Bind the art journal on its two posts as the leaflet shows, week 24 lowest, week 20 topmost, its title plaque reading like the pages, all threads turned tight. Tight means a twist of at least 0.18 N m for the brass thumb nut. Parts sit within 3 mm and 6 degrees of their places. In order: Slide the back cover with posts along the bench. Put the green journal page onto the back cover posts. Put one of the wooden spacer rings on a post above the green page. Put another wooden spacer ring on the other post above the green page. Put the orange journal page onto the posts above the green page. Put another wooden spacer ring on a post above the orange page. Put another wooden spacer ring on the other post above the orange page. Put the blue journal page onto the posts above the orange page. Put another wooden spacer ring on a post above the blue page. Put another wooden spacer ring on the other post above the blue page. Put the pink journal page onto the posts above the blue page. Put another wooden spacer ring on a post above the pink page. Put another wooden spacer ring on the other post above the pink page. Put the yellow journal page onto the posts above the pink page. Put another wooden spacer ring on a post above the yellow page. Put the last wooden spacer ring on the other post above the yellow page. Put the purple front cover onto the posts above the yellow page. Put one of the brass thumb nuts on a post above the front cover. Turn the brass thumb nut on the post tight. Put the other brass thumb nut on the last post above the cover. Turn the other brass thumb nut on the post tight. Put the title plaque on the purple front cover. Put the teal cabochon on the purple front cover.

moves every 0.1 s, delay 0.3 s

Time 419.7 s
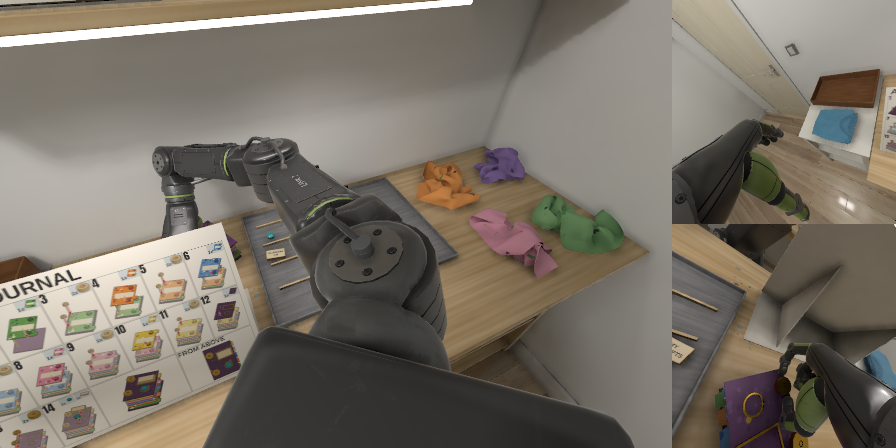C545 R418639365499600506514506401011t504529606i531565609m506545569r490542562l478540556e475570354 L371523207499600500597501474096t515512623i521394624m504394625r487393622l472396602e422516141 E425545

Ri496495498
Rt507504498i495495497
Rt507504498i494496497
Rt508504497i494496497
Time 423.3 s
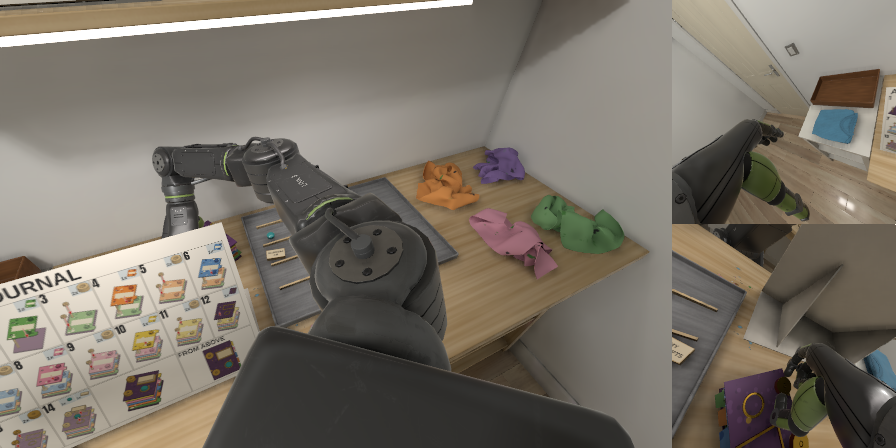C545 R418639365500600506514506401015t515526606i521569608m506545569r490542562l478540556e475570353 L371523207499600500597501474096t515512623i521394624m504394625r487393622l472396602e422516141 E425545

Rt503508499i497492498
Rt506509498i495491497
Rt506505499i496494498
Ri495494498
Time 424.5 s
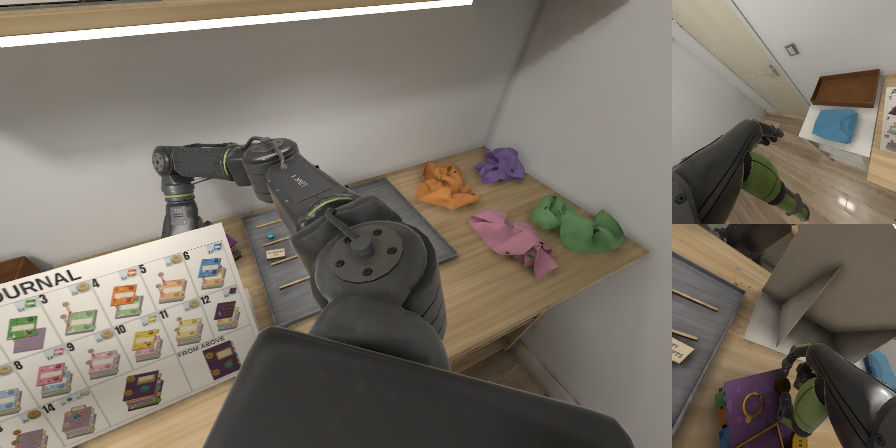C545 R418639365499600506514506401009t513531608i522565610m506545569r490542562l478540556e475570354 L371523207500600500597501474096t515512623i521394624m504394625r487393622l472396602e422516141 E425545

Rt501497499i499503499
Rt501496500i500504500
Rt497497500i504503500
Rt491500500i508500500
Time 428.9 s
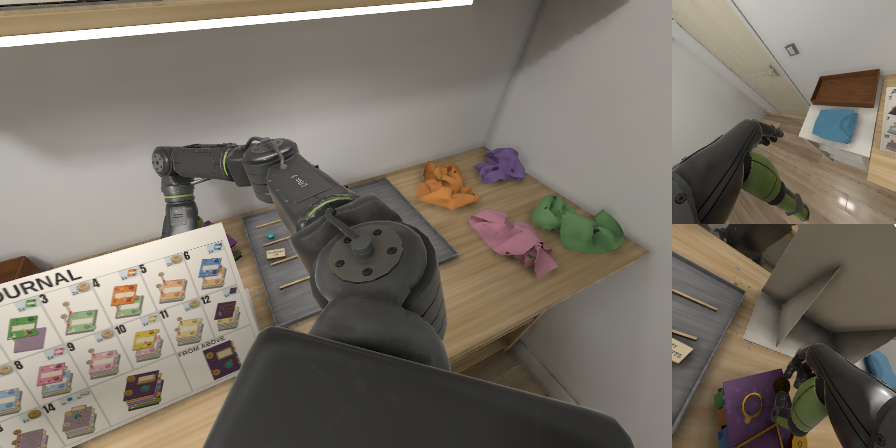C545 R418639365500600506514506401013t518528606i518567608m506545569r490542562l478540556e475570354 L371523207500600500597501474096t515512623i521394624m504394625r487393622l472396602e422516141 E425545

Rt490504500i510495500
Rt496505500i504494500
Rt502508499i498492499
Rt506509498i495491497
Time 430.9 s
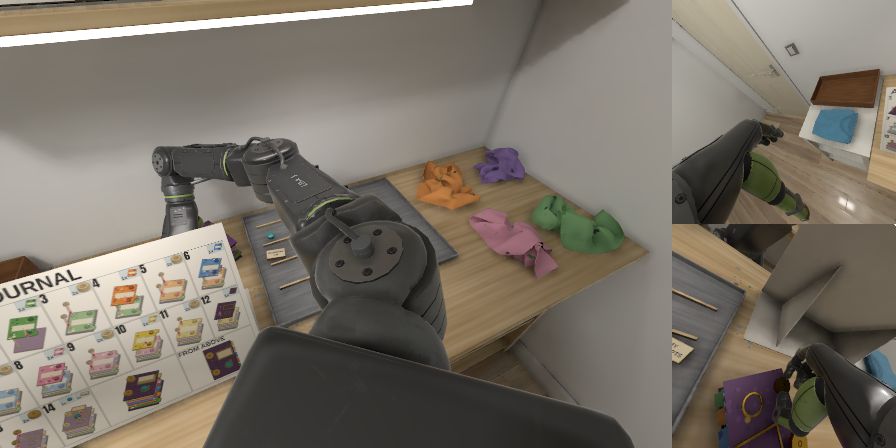C545 R418639364500600506514506401012t517529606i518566608m506545569r490542562l478540556e475570354 L371523207499600500597501474096t515512623i521394624m504394625r487393622l472396602e422516141 E425545

hold
Rm500500501
Rt500498500i500501499m500499504r500498503l500500502
Rm500499504
R501499499t499500500i500500499m500499504r500498504
R501500499497500500500i500499500r500500502l500500501
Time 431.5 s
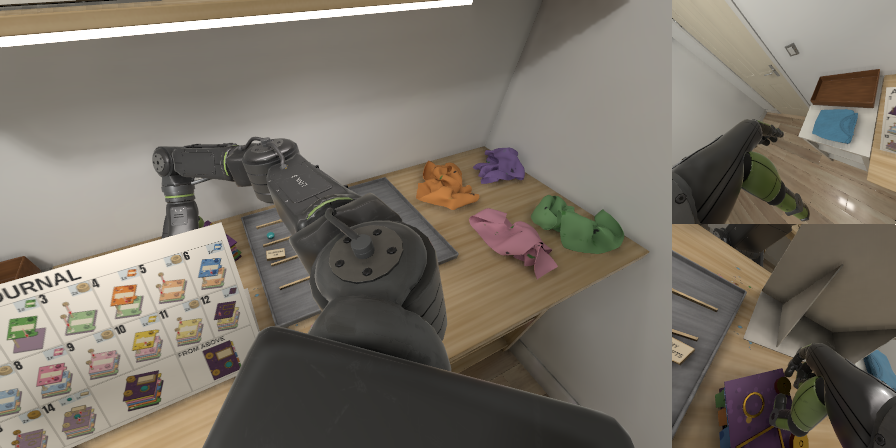C545 R418639365499600506514506401016t518526607i517569609m506545570r490542562l478540556e475570354 L371523207499600500597501474096t515512623i521394624m504394625r487393622l472396602e422516141 E425545

R500501498494500500500
R500500498495500500500
Rl501499501
hold
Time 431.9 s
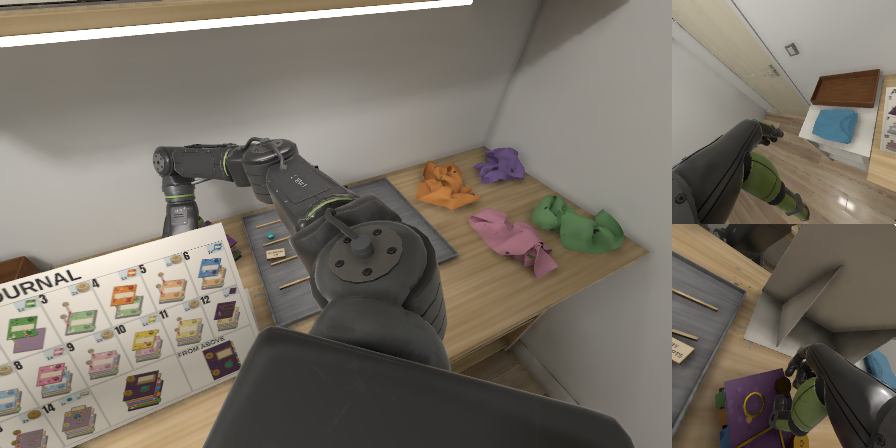C545 R418639364500600503514503401016t517525607i517569608m506544574r490540566l478540558e472571352 L371523207499600500597501474096t515512623i521394624m504394625r487393622l472396602e422516141 E425545

hold
Rt501505500i501495500
Ri500495500
Ri501495500
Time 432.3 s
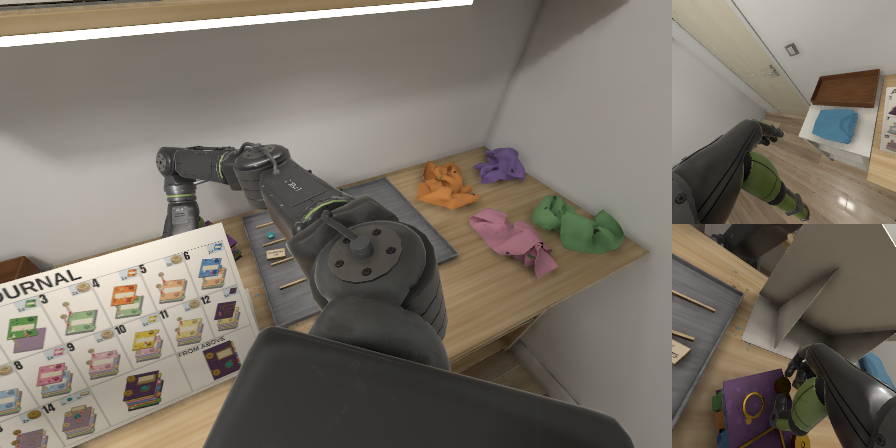C545 R418639364500600500514500401016t517525607i517569608m506544575r490540566l479539559e472571351 L371523207500600500597500474096t515512623i521394624m504394625r487393622l472396602e422516141 E425545

Rt500500499i500498499
Rt501508496i502490495m500500497r500500498l500500499
Rt501515492i503484491r500500497l500500497
Rt502518491i504482490m500500497l501500497
Rt502520491i504481490m500500497r500500497
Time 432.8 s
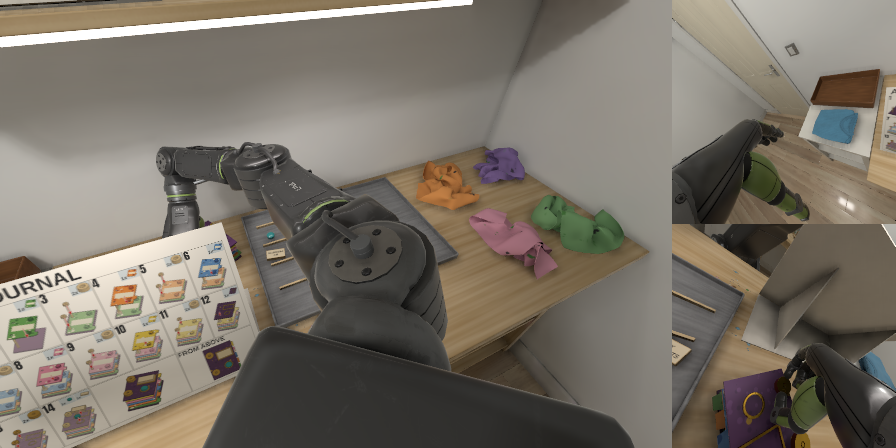C545 R418639364500600500514500401011t517528606i518565608m506544574r490540566l479539559e471571351 L371523207499600500597501474096t515512623i521394624m504394625r487393622l472396602e422516141 E425545

Rt502520490m500500497r500500497l501501498
Ri504481489m500500497l500500498
Rm500500497r500500497l500500498
R501501499m500500497l500500498
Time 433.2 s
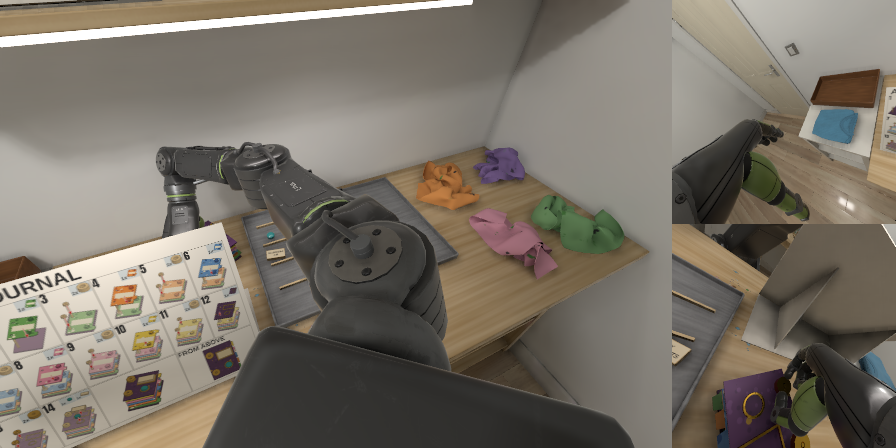C545 R418639364500600500514500401010t517529607i517564608m506544570r490540562l479540556e471571351 L371523207499600500597501474096t515512623i521394624m504394625r487393622l472396602e422516141 E425545

R501503499
R502505499m500500497r500501497l500501498
R502506499
R502507499
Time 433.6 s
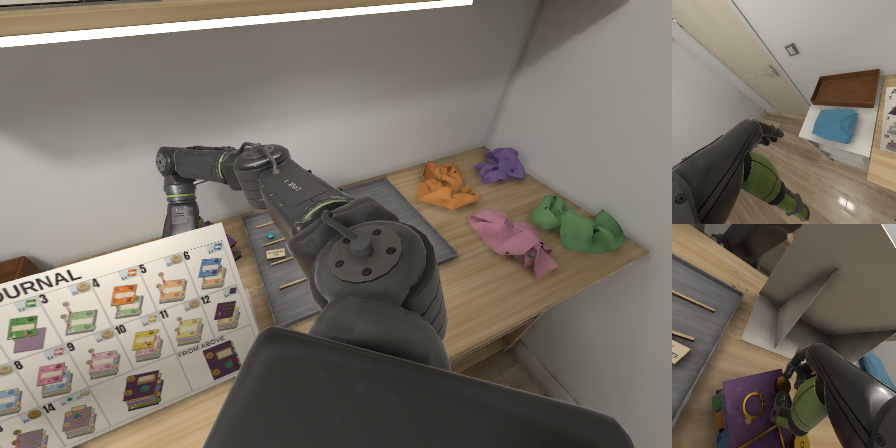C545 R417639364499600500514500401010t518529607i519564608m506544566r490540559l479540553e471572351 L371523207499600500597501474096t515512623i521394624m504394625r487393622l472396602e422516141 E425545

R502508499m500501498r500501499l500501499
hold
hold
R502508499r499501499
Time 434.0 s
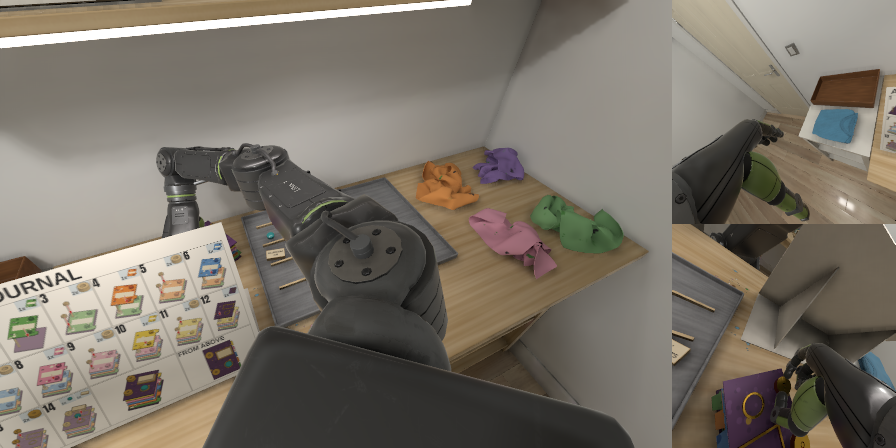C544 R417640365499600500514500401011t517529606i519564607m506545563r490541557l478542551e470572351 L371523207499600500597501474096t515512623i521394624m504394625r487393622l472396602e421517142 E425545

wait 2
R502508500
R502508502500501499500
R503508503500506499500
R503508503500513500500
R503508504500521500500
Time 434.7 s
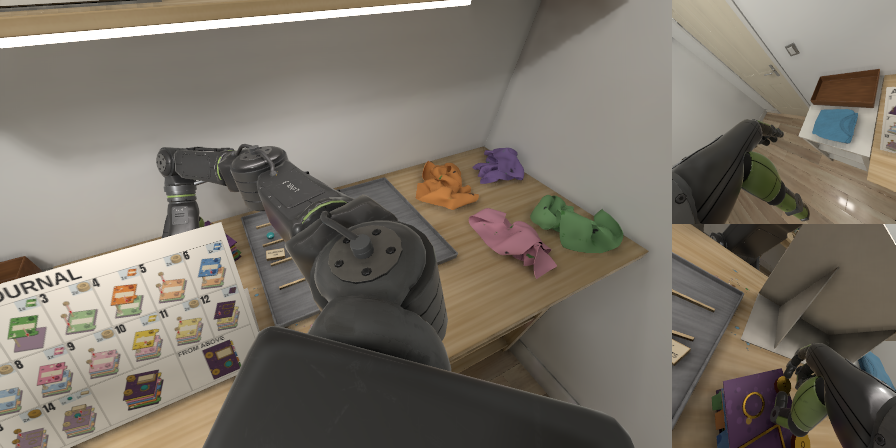C544 R417640365499600500513500401011t517529606i519565607m506545563r490542556l478542551e469572351 L371523207499600500597501474096t515512623i521394624m504394625r487393622l472396602e421517142 E425545

R503508504500528500500
R503508504501531500500
R504508503500531500500
R504508503500531500500e534495512
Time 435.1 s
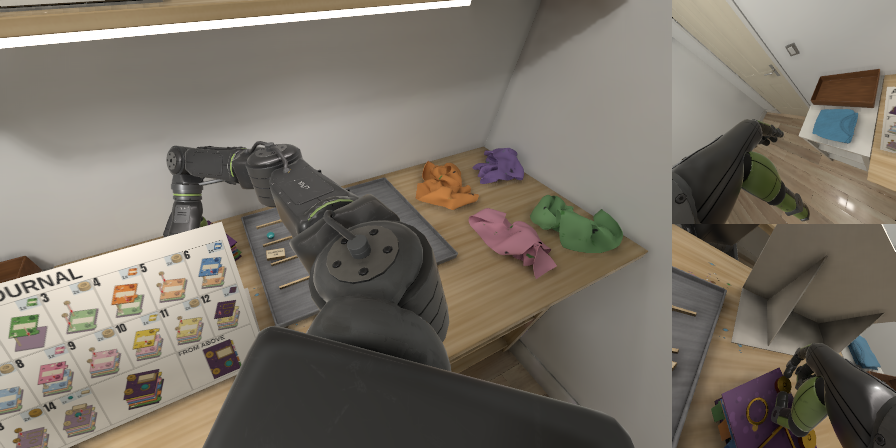C544 R417640366499600500485499401011t517529605i519565607m506545563r490542556l478542551e479572356 L371523207499600500597501474096t515512623i521394624m504394625r487393622l472396602e421517142 E425545

R504508503500531499500
R504508503500526499500
R504508503500518500500
R503508503500510500500
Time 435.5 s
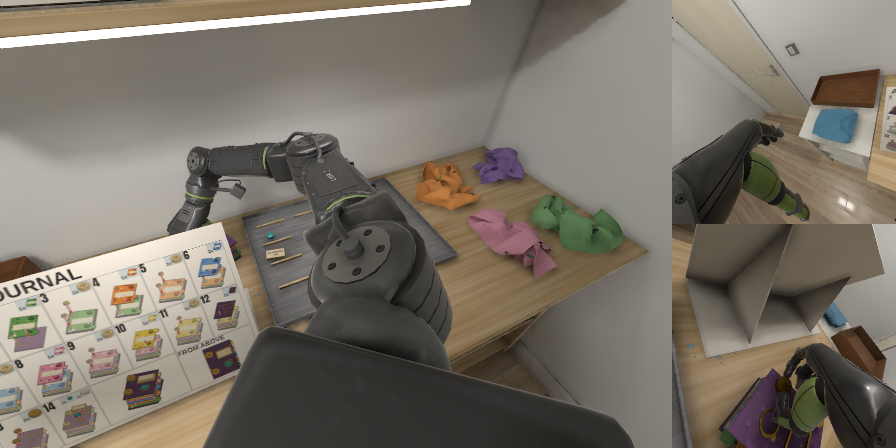C544 R417640366499600500444500417011t515529605i519565607m506545563r490542556l478542551e494570361 L371523207500600500597501474096t515512623i521394624m504394625r487393622l472396602e421517142 E425545

hold
hold
R503508500500497499500
R503507498501494499500
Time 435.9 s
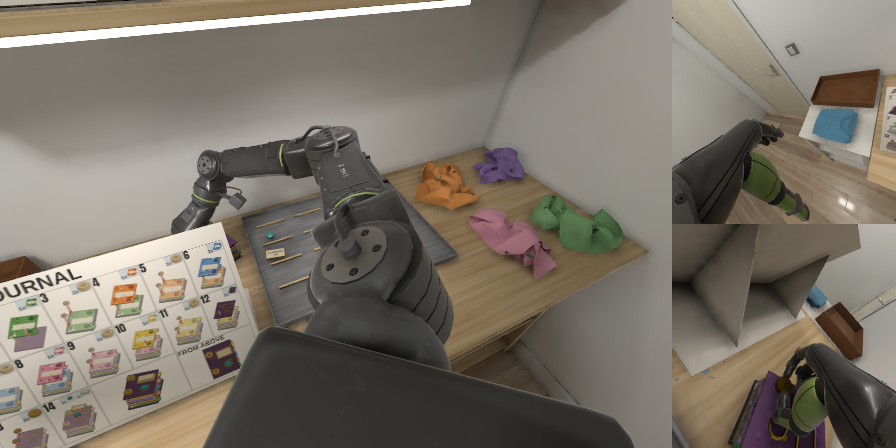C544 R417640366499600500431499428011t515530605i519565607m506545563r490542556l478542551e499569362 L371523207499600500597501474096t515512623i521394624m504394625r487393622l472396602e421517142 E425545

R503504498
R503501498
R503500498
R503498498t503515494i502484493r500501500
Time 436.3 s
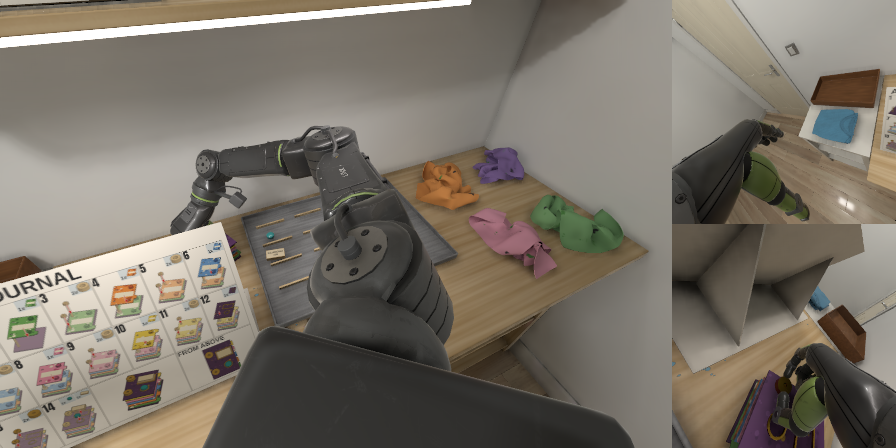C545 R417640365499600500435499424011t515529606i519565607m506545563r490542556l478542551e498569362 L371523207500600500597501474096t515512623i521394624m504394625r487393622l472396602e421516142 E425545

Rt501505498i500494498r500501500
Rt500499500i500501500r500499500
Rt499497499i499503499r500499500
hold
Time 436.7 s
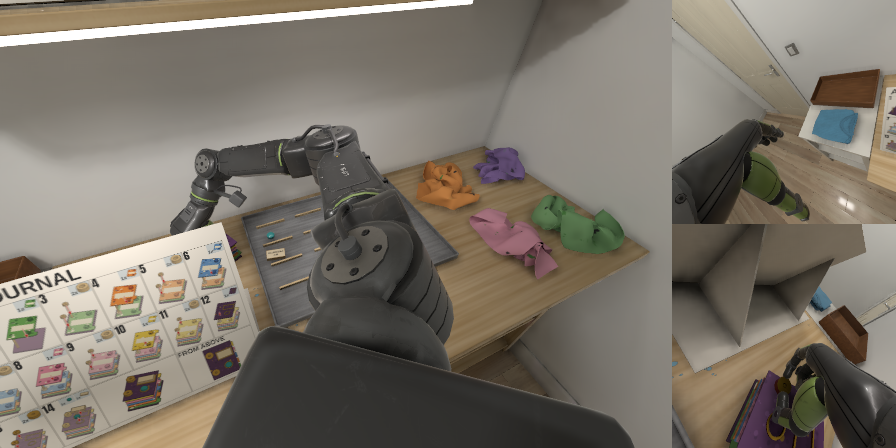C545 R418639365499600500435500424011t515529606i520564608m506545563r490543556l478542551e499568361 L371523207499600500597501474096t515512623i521394624m504394625r487393622l472396602e422516141 E425545

hold
Ri500501500m500500501r500500501l500500501
Rt501499501i499501501m500499505r500500503l501498503
Rt502499501m500499506r500499504l501497504
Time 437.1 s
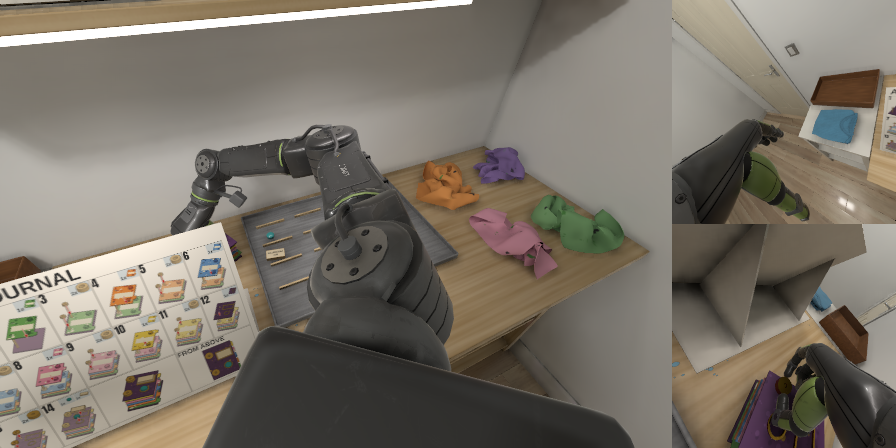C545 R418639365500600500435500424015t515526606i519567607m506545563r490542556l478542551e499568361 L371523207499600500597501474096t515512623i521394624m504394625r487393622l472396602e421516141 E425545

Rm500500506r500499507l501497504
Ri499500500m500500506l500499505
R501498499500498500500t501500500m500500505r500500504
R500498499500488500500r500500502l500501503
R500499498500476500500m500500502r500500502
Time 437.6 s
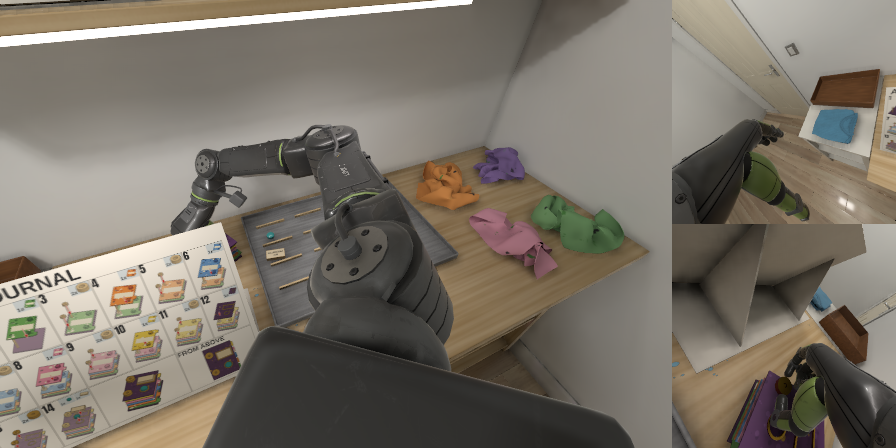C545 R418639365499600500435500424016t516525606i518568608m506544569r490540562l479539556e499568361 L371523207499600500597501474096t515512623i521394624m504394625r487393622l472396602e421516141 E425545

R499499498500468499500
R499498498500465499500
R500498497500471499500
R501498498500480499500
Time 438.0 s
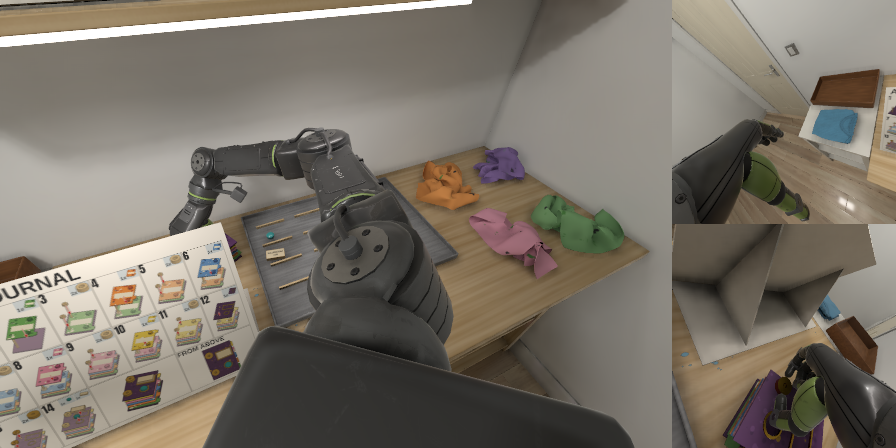C545 R418639364499600500455500411016t517525606i517568608m506544574r490541565l478539559e490571359 L371523207499600500597501474096t515512623i521394624m504394625r487393622l472396602e421516141 E425545

R502498499500489500500
hold
hold
hold
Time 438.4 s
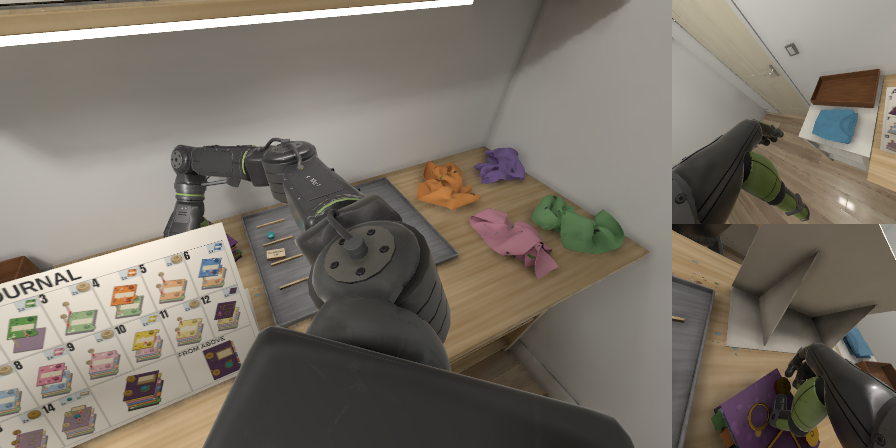C545 R418639364500600499491499400016t517525606i517568608m506544574r490541566l478539559e480572355 L371523207500600500597500474096t515512623i521394624m504394625r487393622l472396602e422516141 E425545

hold
hold
hold
Rt501505500i501495500
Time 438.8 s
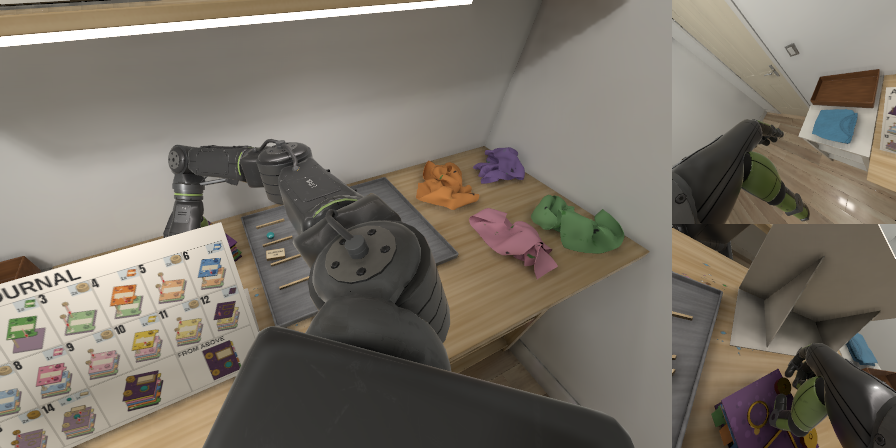C545 R418639364500600499492499400016t517525606i517568608m506544574r490541566l478539559e479572355 L371523207499600500597501474096t515512623i521394624m504394625r487393622l472396602e422516141 E425545

hold
Ri500495500
Rt500499500i500499500
Rt500506497i501493496m500500499r500500499l501500499
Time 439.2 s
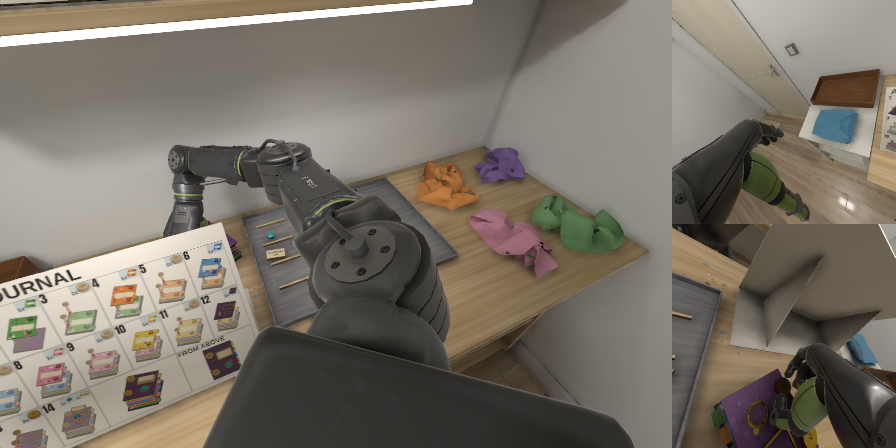C545 R418639364500600499492499400012t517528607i518565608m506544574r490541566l478539559e479572355 L371523207499600500597501474096t515512623i521394624m504394625r487393622l472396602e422516141 E425545

Rt501514493i503486492m500500497r500500497l501500497
Rt502519490i504482489
Rt502519491m500500497r500500497
Rt502520490i504481489m500500497r500500497l501500498
Rm500500497l501500498
Rm500500497r500500497l500500498
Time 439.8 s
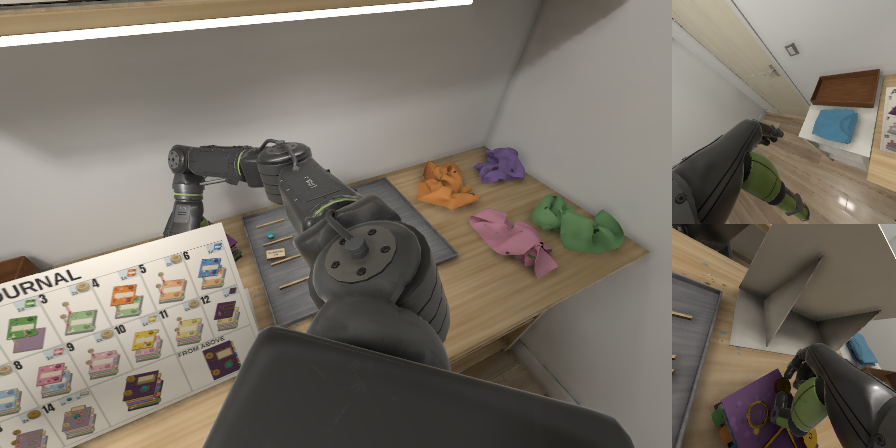C545 R418639364500600499492499400011t517528606i518564608m506544571r490540563l479539557e479572355 L371523207499600500597501474096t515512623i521394624m504394625r487393622l472396602e422516141 E425545

Rm500500497r500500497l500500498
hold
R501500499m500500497r500501497l500501498
R501503499501500500500
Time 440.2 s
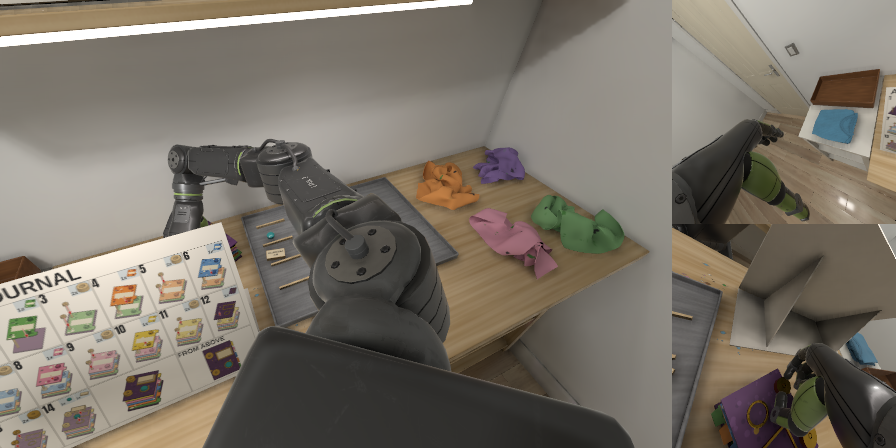C545 R418639364500600499492499400011t517529607i518564608m506544567r490540560l479539554e479572355 L371523207499600500597501474096t515512623i521394624m504394625r487393622l472396602e422516141 E425545

R501505498
R501507499m500501498r500501499l500501499
R501507499
R501508499
Rr499501499l500501499
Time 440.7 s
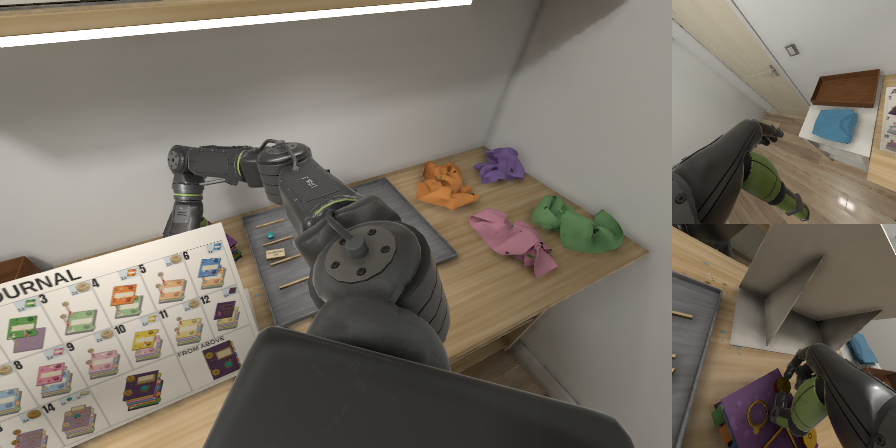C545 R418639364499600500492500400011t518529606i518564607m506544564r490541557l479540552e479573355 L371523207499600500597501474096t515512623i521394624m504394625r487393622l472396602e421516141 E425545

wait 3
R502508500
R503508502500501499500
R503508503500507499500
R503508503500514499500
R504508504500523500500
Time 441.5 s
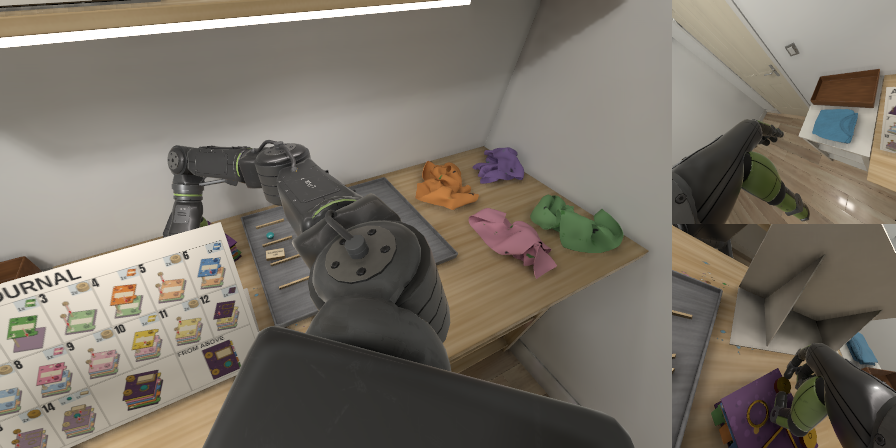C544 R417639365499600500492500400011t518529606i518565607m506545563r490542556l478542551e478573355 L371523207499600500597501474096t515512623i521394624m504394625r487393622l472396602e421517142 E425545

R504508504500530500500
R504508504500533499500
R504508504500534499500
R504508503500535500500e535490508
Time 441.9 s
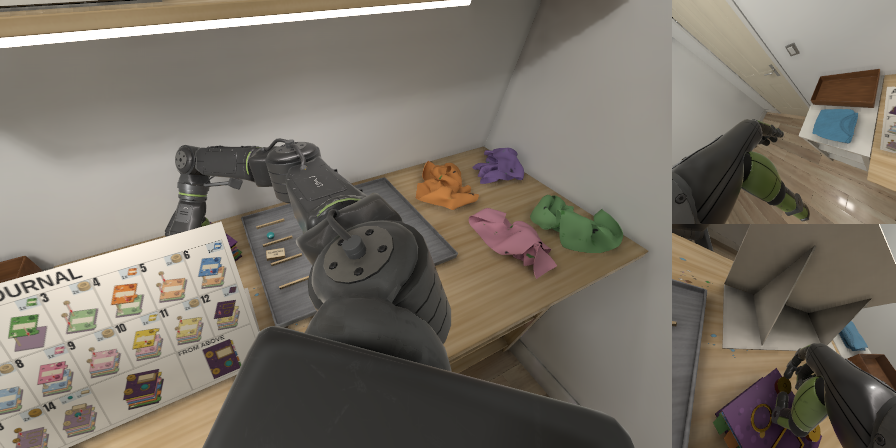C544 R418640365499600499468499405011t515529606i518565607m506545563r490542556l478542551e488573359 L371523207500600500597501474096t515512623i521394624m504394625r487393622l472396602e421517142 E425545

R504508503501535500500e530487507
R505508503500534499500
R505508503500533499500
R505508503500528499500
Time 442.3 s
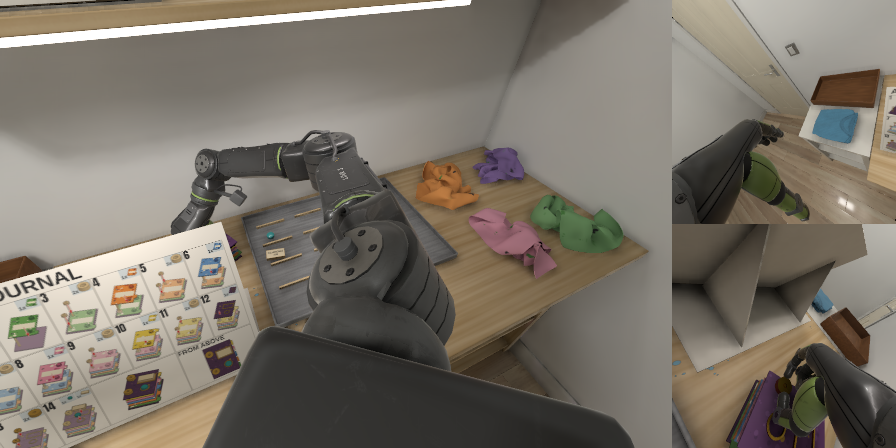C544 R418640365499600500427499431011t514529605i518565607m506545563r490542556l478542551e502568363 L371523207500600500597501474096t515512623i521394624m504394625r487393622l472396602e421516142 E425545

R505508503500520500500
R505508503500511500500
R505508503500505499500
hold
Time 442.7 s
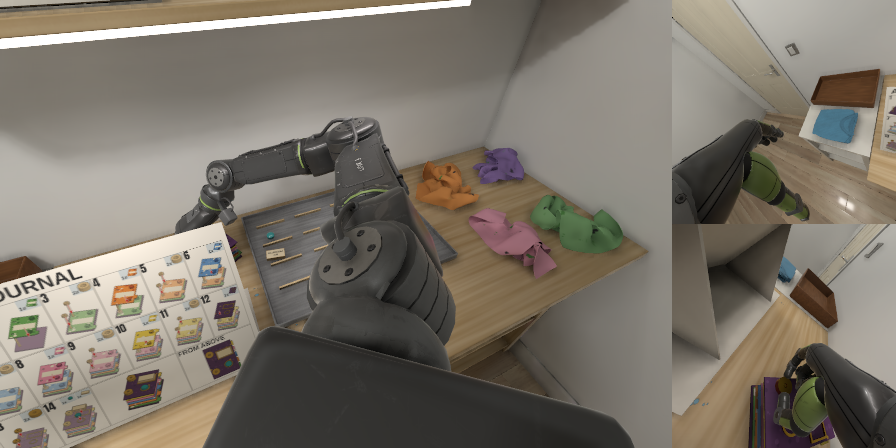C544 R418640366499600500406499467011t514529605i518565607m506545563r490542556l478542551e510564364 L371523207499600500597501474096t515512623i521394624m504394625r487393622l472396602e421517142 E425545

hold
R503508501500494499500
R501508499500488499500
R501505498500491499500
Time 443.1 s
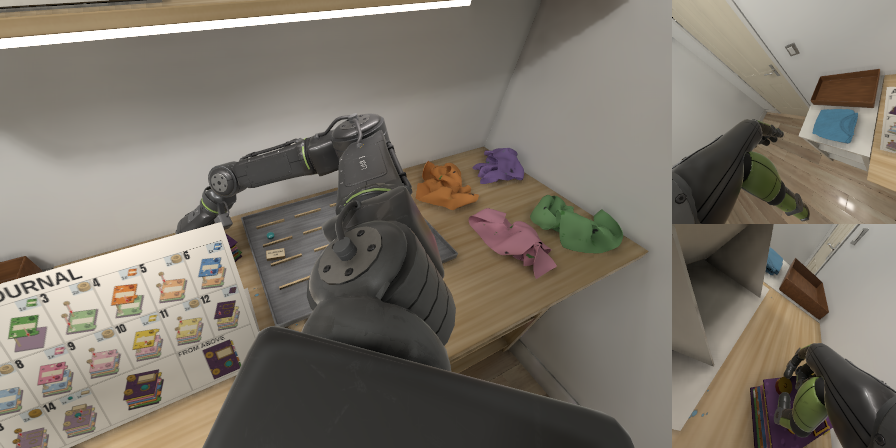C544 R418640366499600500404499472011t513530605i519565607m506545563r490542556l478542551e510564364 L371523207500600500597501474096t515512623i521394624m504394625r487393622l472396602e421517142 E425545

R502502498
R502500498
R502499498t504515494i503484493
Rt501505498i501494498
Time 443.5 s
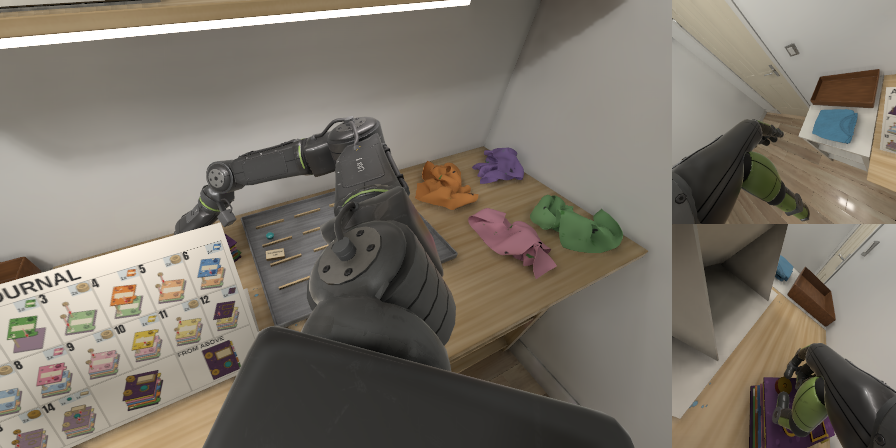C545 R418640365499600500408499461011t515529606i518565607m506545563r490542556l478542551e508565363 L371523207499600500597501474096t515512623i521394624m504394625r487393622l472396602e421517141 E425545

R503499498t500499500i500501500
Rt498497499i498504499
Ri499503499
Rt500498500
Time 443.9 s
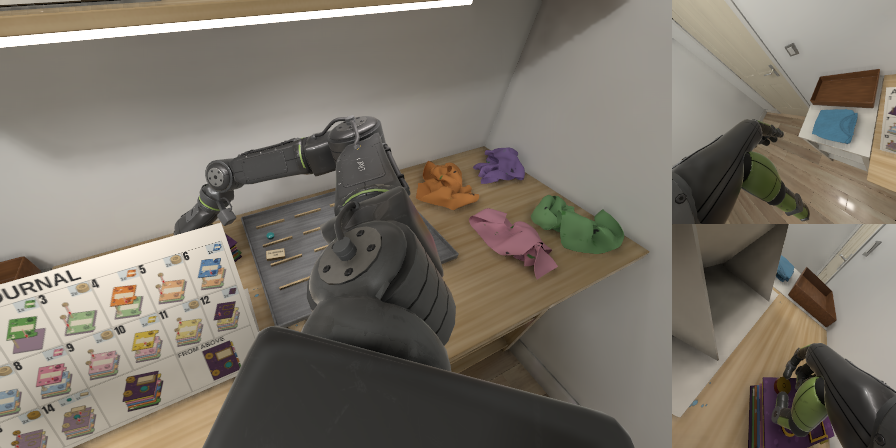C545 R418639365500600500408500461011t516529606i519564608m506545563r490542556l478542551e509565363 L371523207499600500597501474096t515512623i521394624m504394625r487393622l472396602e421516141 E425545

hold
Rm500499504r500500503l501498503
Rt501500500m500499505
Rm500499504
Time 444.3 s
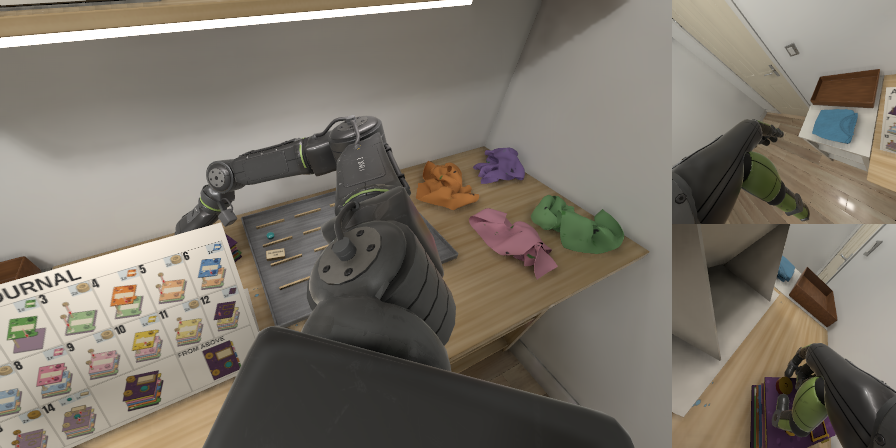C545 R419640364500600500408500462015t515526606i518568607m506545563r490542556l478542551e509565363 L371523207499600500597501474096t515512623i521394624m504394625r487393622l472396602e421516141 E425545

Rr500499501l500500501
R500497499r500499501
R501488499500499500500m500500501r500499501l500500501
R504480500500496500500t500498500i499502500m500500504r500498503l501499502
R510480501500490500500t501498501m500500505r500499505l501499504
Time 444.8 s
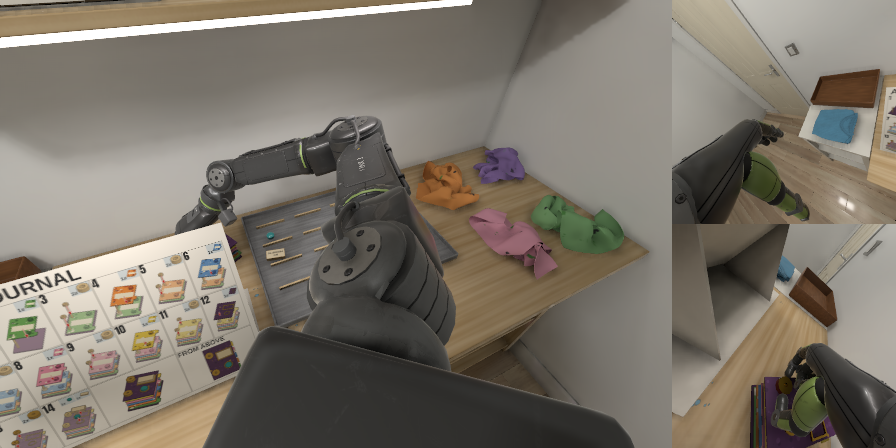C545 R419640365500600500408500462015t516526606i518568607m506544567r490542559l478540554e509565363 L371523207499600500597501474096t515512623i521394624m504394625r487393622l472396602e421516141 E425545

R517488502500483500500m500500505l501499504
R524499506500476500500r500501503l500500503
R529509507500470499500m500500502r500500502
R532514507500467500500l500500501
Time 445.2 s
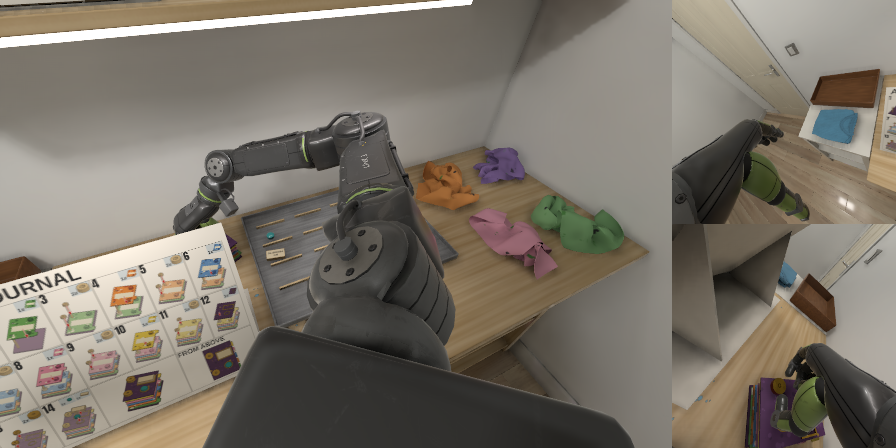C545 R421633365500600500412500452017t516525606i517570607m506543571r490540563l479539557e512563363 L371523207499600500597501474096t515512623i521394624m504394625r487393622l472396602e421516141 E425545

R533515507500466500500
R533514508500466500500
R533513508501466499500e487506499
R532511507501466499500
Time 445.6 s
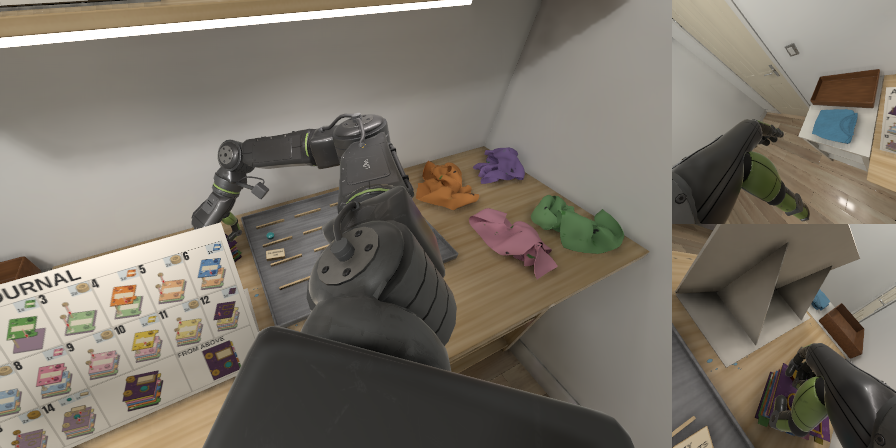C545 R434637369500600500441500419018t516524607i517570607m506543574r490540566l478539559e510565362 L371523207499600500597501474096t515512623i521394624m504394625r487393622l472396602e421516141 E425545

R530509507501468499500
R528509506500472499500
R523507505500476499500
R517505504501482499500
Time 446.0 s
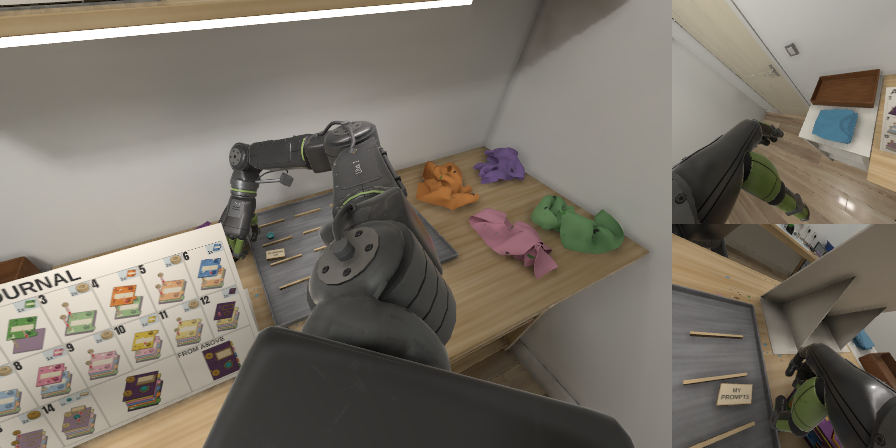C545 R447643372499600500487500401018t516524607i517570607m506543574r490540566l478539559e506568362 L371523207499600500597501474096t515512623i521394624m504394625r487393622l472396602e421517141 E425545

R511504502501488500500
R506502500500494500500
hold
hold
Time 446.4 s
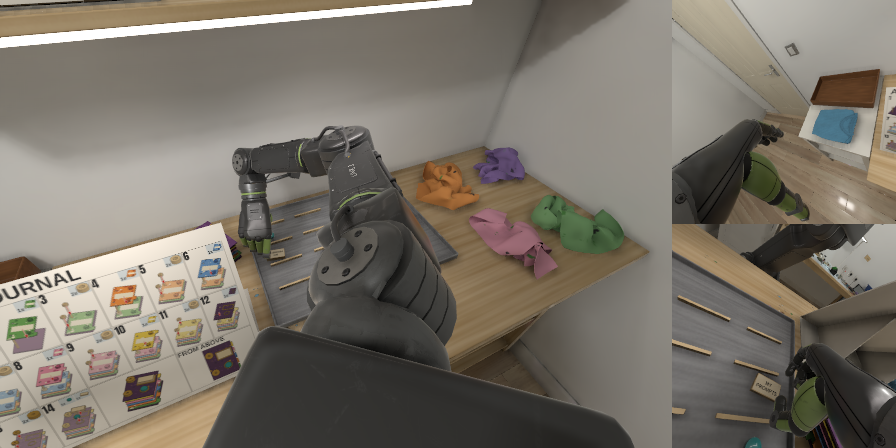C545 R456646375500600500519500402018t516524607i517570607m506543574r490540566l478539559e505569362 L371523207499600500597501474096t515512623i521394624m504394625r487393622l472396602e421517141 E425545

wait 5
R500499499
hold
R500498499
hold
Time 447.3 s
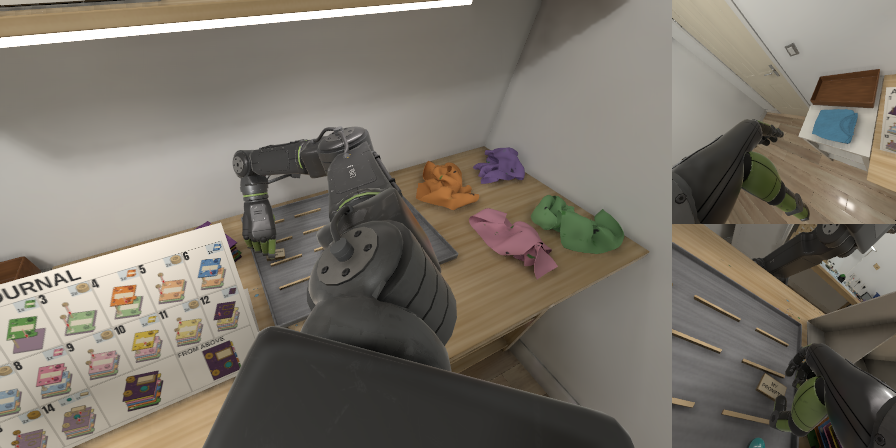C545 R457647375500600500522500402018t516524607i517570607m506543574r490540566l478539559e505569362 L371523207499600500597501474096t515512623i521394624m504394625r487393622l472396602e421517141 E425545

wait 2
R501504498
R501508498
R500509499
R501507499
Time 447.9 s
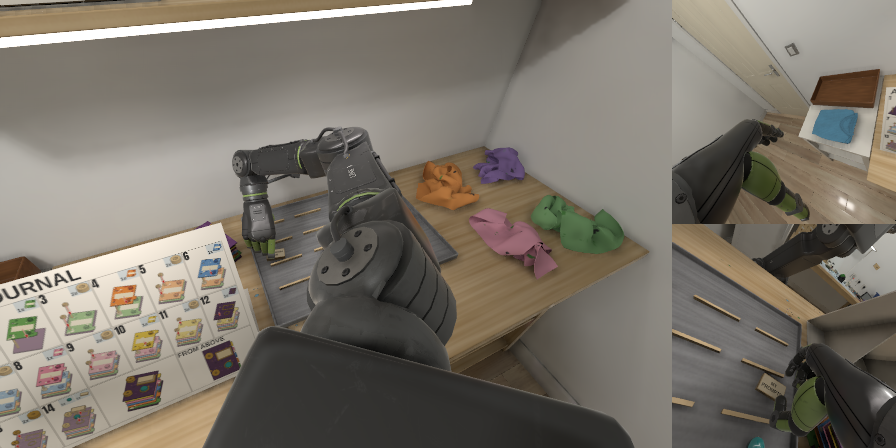C545 R457647375500600500522500402018t516524607i517570607m506543574r490540566l478539559e504570362 L371523207499600500597501474096t515512623i521394624m504394625r487393622l472396602e421516141 E425545

R501506499
R500504499
hold
R501499499
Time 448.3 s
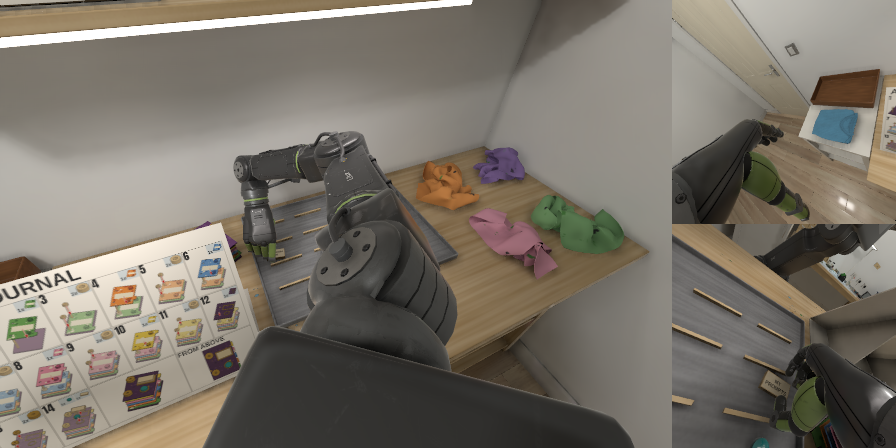C545 R457651375500600500522500402018t516524607i517570607m506543574r490540566l478539559e503572361 L371523207499600500597501474096t515512623i521394624m504394625r487393622l472396602e421517141 E425545

hold
R501499499
hold
R501500499
R501500499
R501501498
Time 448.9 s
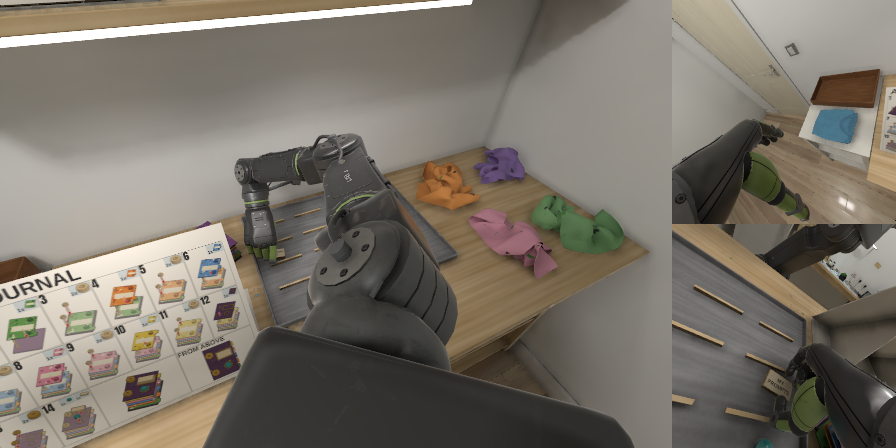C545 R457652375500600500522500402018t516524607i517570607m506543574r490540566l478539559e502572361 L371523207499600500597501474096t515512623i521394624m504394625r487393622l472396602e421517141 E425545

hold
R500500499
R500500499
hold
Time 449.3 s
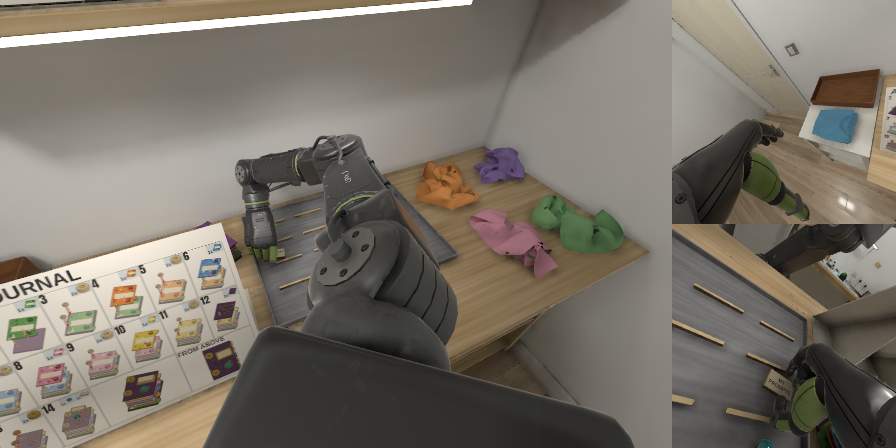C545 R457653375500600500522500402018t516524607i517570607m506543574r490540566l478539559e502572361 L371523207499600500597501474096t515512623i521394624m504394625r487393622l472396602e421517141 E425545

R501500499
hold
R501498499i500500501
hold
hold
